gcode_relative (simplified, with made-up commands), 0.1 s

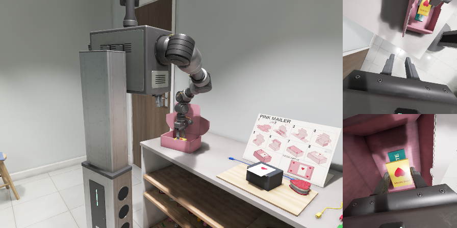R 499 -7 61, 0 0 -100, -100 -3 0, 55. L 570 231 256, 2 -17 -98, -100 -4 -1, 30. Base. Camera -690 -746 542, 80 55 -22, 57 -82 2

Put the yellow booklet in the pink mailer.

T1 G91 G1 X0.7 Y0.0 Z-5.3 A0.0 B0.0 C0.0 S53.8
